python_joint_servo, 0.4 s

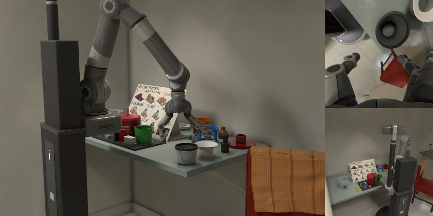R joints 64 13 10 129 -15 44 -30, 291 -329 870, 1 -1 -100, 85 -53 1, 107, tips 0 -66 176, 30 124 157, 0 64 178, -30 122 159. Torso joints 674. Base. Camera -757 -1759 1317, 55 82 -17, 83 -56 -1
arm.servo_j([1.126, 0.219, 0.183, 2.251, -0.267, 0.768, -0.532])
arm.gripper.move(0.107)
arm.move_thumb(0.000, -0.066, 0.176)
arm.move_index(0.030, 0.124, 0.157)
arm.move_middle(0.000, 0.064, 0.178)
arm.move_ring(-0.030, 0.122, 0.159)
torso.move(0.674)
base.move(0.000, 0.000, 0.000)

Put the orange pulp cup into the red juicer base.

arm.servo_j([1.085, 0.228, 0.208, 2.239, -0.280, 0.773, -0.538])
arm.move_index(0.030, 0.124, 0.158)
arm.move_ring(-0.030, 0.125, 0.156)
